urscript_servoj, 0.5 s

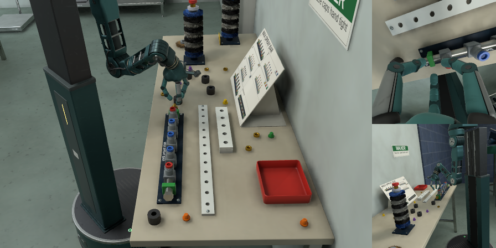R joints 80 1 125 43 -112 119, 198 -267 121, 0 -1 -100, -100 -4 0, 37, tips 0 -28 152, 23 13 153, -22 13 153. Torso joints 735. Base. Camera -594 -1270 895, 52 63 -58, 75 -66 -3
servoj([1.3947, 0.0128, 2.1770, 0.7535, -1.9519, 2.0784])
rq_move(191)
set_thumb([0.000, -0.028, 0.152])
set_index([0.023, 0.013, 0.153])
set_middle([-0.022, 0.013, 0.153])
set_torso([0.735])
set_base([0.000, 0.000, 0.0000])

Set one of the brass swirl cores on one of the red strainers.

servoj([1.0835, -0.2146, 2.3225, 0.7684, -1.9496, 1.9636])
rq_move(222)
set_thumb([0.000, -0.023, 0.151])
set_index([0.017, 0.010, 0.150])
set_middle([-0.016, 0.009, 0.150])
set_base([0.000, 0.000, 0.0001])
